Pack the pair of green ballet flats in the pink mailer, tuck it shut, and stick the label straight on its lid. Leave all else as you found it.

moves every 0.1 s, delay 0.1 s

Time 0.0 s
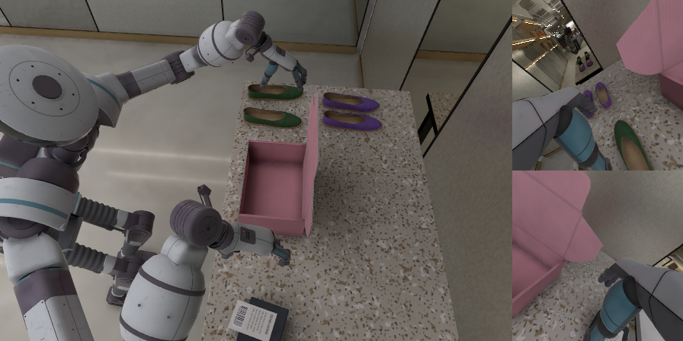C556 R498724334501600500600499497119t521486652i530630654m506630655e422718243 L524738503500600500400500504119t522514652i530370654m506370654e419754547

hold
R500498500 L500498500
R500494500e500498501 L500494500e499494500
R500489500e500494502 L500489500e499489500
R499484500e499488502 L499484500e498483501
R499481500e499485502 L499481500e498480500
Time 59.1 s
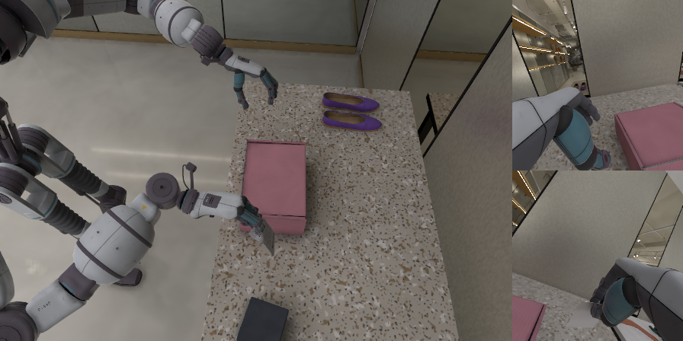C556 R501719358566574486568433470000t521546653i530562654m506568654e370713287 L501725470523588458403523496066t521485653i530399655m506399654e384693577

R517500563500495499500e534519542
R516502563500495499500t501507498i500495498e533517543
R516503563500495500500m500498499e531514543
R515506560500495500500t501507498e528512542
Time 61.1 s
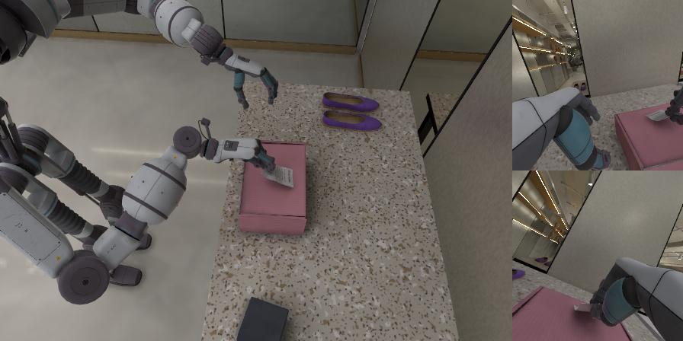C556 R509732411564577500575437477000t521545653i530559654m505567654e390730322 L501725470523588457403523496066t521485653i530399655m506399654e384693577

R500502499507499499500
hold
hold
hold
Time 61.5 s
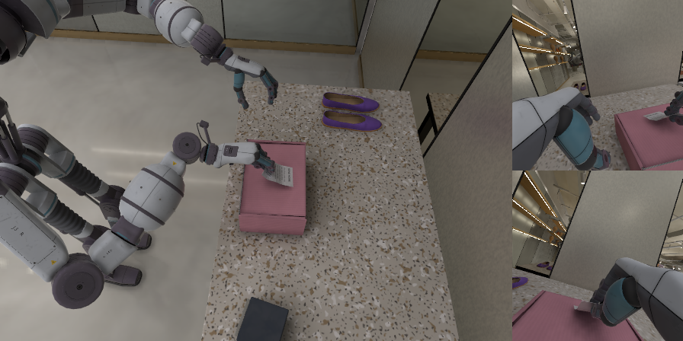C556 R509733411565576508574439472000t521546653i530561654m505567654e387731320 L501725470523588457403523496066t521485653i530399655m506399654e384692577

hold
R498500502500502500500
R497501504500504500500
R497503505500504502500
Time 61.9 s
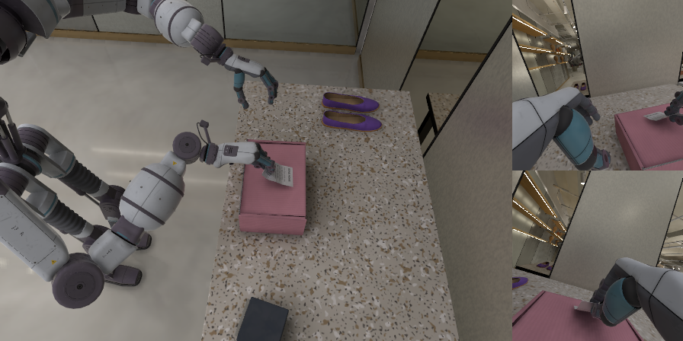C556 R508733411565576508574439472000t521546653i530561654m505567654e387731321 L501725470523588457403523496066t521485653i530399655m506399654e384692577

R498505502500502503500
R498508500500501506500
R497512500501500508500
R498513500501500508500e504498500
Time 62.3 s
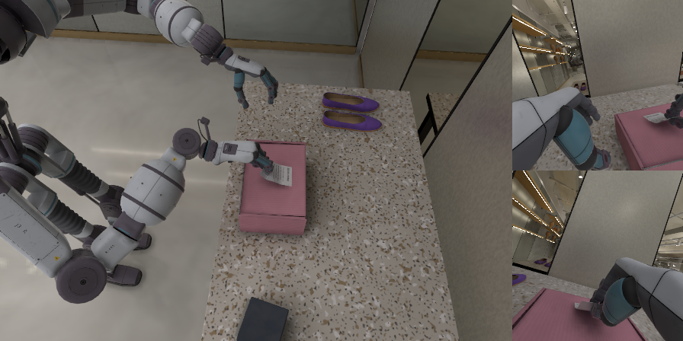C556 R507735412562578506576442469000t521546653i530561654m505567654e388733324 L501725470523588457403523496066t521485653i530399655m506399654e384692577

R498513500500500506500
R499512500500500504500
R499511500
R500509500
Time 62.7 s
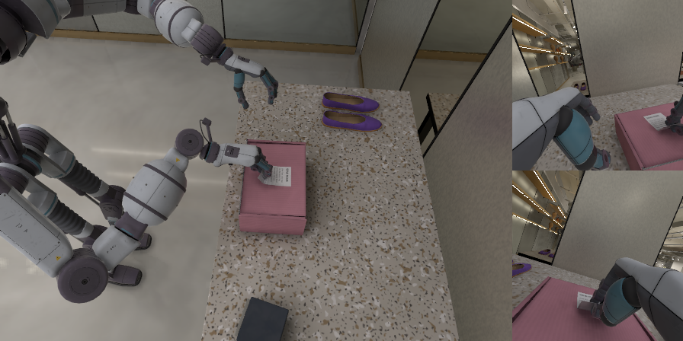C556 R506741412555583506580450468000t521546653i530561654m505567654e388732324 L501725470523588457403523496066t521485653i530399655m506399654e384693577

R499508500500500501500t499506498i499495498m501497498
Rt499507498i499494498m501496498
R501505500t499507498i499492497m501495497
Rt500508498
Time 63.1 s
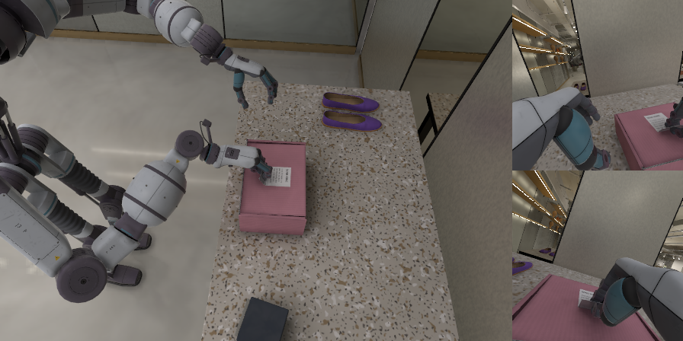C556 R506742412554584507581450468000t521548652i530562655m506568654e388733324 L501725470523588457403523496066t521485653i530399655m506399654e384693577

hold
hold
R507500501497496507500t500504499i500496499m500497499
R514497502495492514500t500499500i500499500m500499500
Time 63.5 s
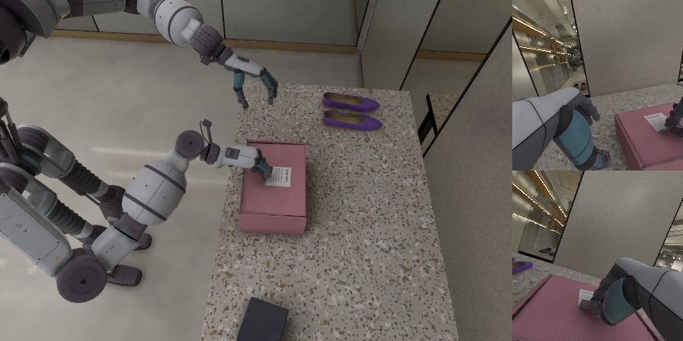C556 R506742412554584507581450468000t521548652i530562655m506568653e388733324 L501725470523588457403523496066t521485653i530399655m506399654e384693577

R516498501494489522500i499500500m500501500e535470497
R511503501493489528500t501499500i500501500e538467500
R507505501492489531500t501498500m500502500e539467507
R505507502493490530500t501497500i500503500m500502500e537471515
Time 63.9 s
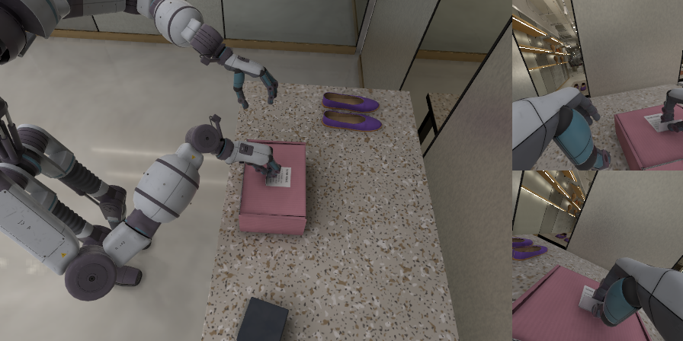C556 R509742412529595505594472483000t519548652i529565656m506569653e400723324 L501725470523588458403523496066t521485653i530399655m506399654e384693577

R504509502496494526500t502493501i500506500m500505500e529479517
R504511501499497521500t503487502i500514499m500509501
R503510500500499512500t504484502i500513496m500509501
R502508499500500505500t504487502i500512499m500505501
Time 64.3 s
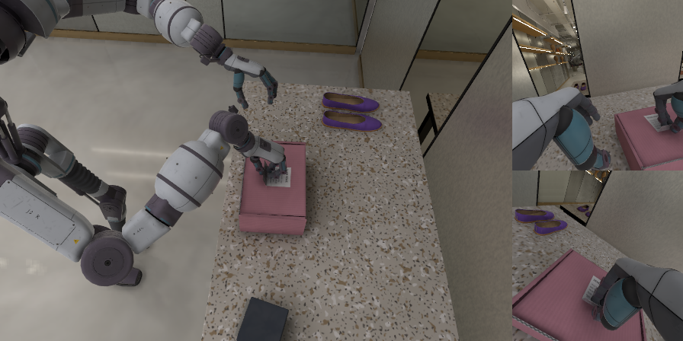C556 R509744413494600500600506493010t519541652i530569655m506574653e412714330 L501725470523588458403523496066t521485653i530399655m506399654e384693577

Rt504494500i500507501
Rt503502500i500508502
Rt502510499i500505502m500501501
R497502500t501507500i500507502m500503501
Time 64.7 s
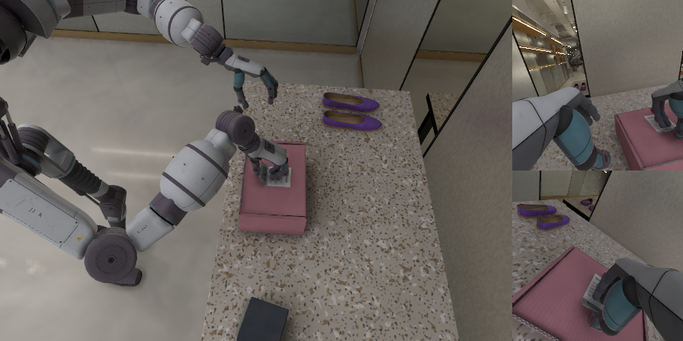C556 R509745413489599501599511493025t521531653i530575652m506577653e413713331 L501725470523588457403523496066t521485653i530399655m506399654e384693577

R491502501500501499500t501498500i500512502m499510501
R490500501t501485501i500518502m500516501
R493498500500500499500t500481500i500518501m500511500
R497492500t500479500i500521502m500513501
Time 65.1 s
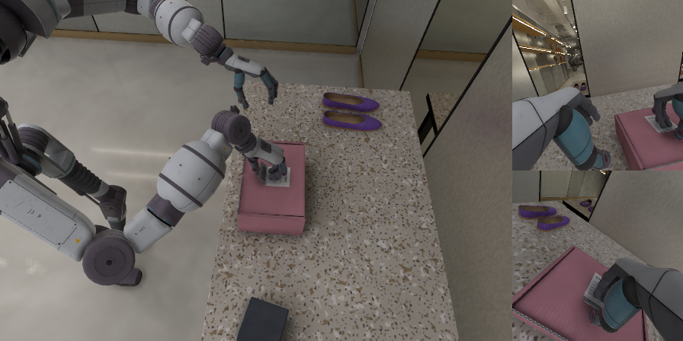C556 R507745413491600501599509493027t522535653i530581653m506584653e411715329 L501725470522588457403523496066t521485653i530399655m506399654e384693577

R499486500t499484499i500516500m500512500
R505483500499500499500t500495500i500504500m500507500
R513490499499500496500t500501500i500498500m500502500
R519499499499500493500
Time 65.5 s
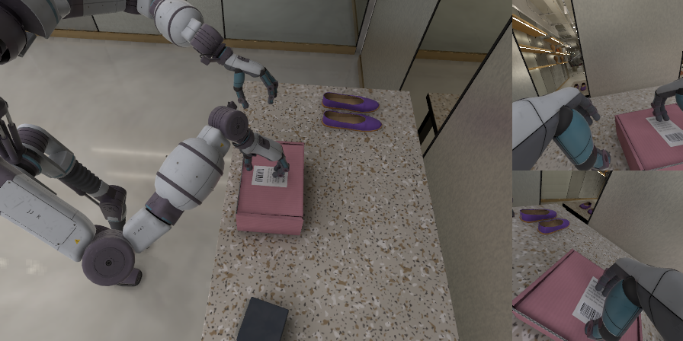C556 R507739413492600501599508493065t521514653i530602654m506599654e412713329 L501725470523588457403523496066t521485653i530399655m506399654e384692577

R521501498500500492500t500502500
R517499499500500493500
R508500499
Re501498498
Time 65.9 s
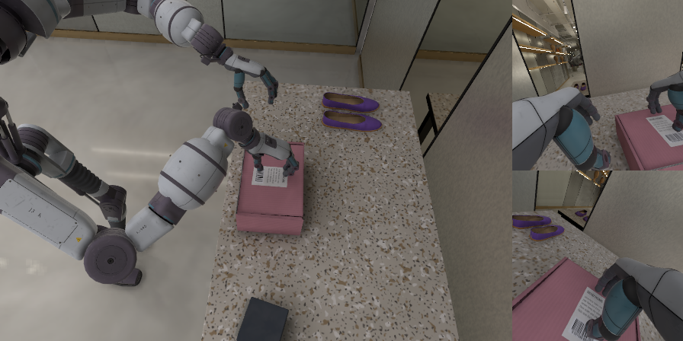C556 R515739412501600500600499493061t521517653i530599655m506598654e413713330 L501725470523588457403523496066t521485653i530399655m506399654e384692577

hold
hold
hold
hold
hold
